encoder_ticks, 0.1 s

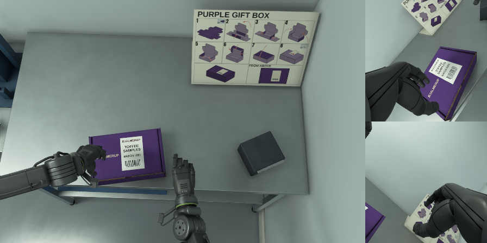R joints 111 21 -121 80 160 16 -44, 700 35 1058, 56 45 -70, 54 44 72, 26, tips 13 13 104, 13 66 105, 5 36 63, -8 34 55, -18 33 50. L joints 130 47 -121 96 93 -68 61, 572 235 1052, -12 -12 -99, -96 -23 14, 40, tips 13 -13 105, 18 -65 105, 3 -66 106, -10 -66 102, -23 -67 92. Torso joints 643. Base. Camera 479 -117 2160, 30 18 -94, 53 -85 1
3306,2281,670,2956,3871,2227,1552,26,13,13,104,13,66,105,5,36,63,-8,34,55,-18,33,50,3524,2582,675,3135,3112,1273,2741,40,13,-13,105,18,-65,105,3,-66,106,-10,-66,102,-23,-67,92,643,0,0,2048

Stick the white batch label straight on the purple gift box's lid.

done
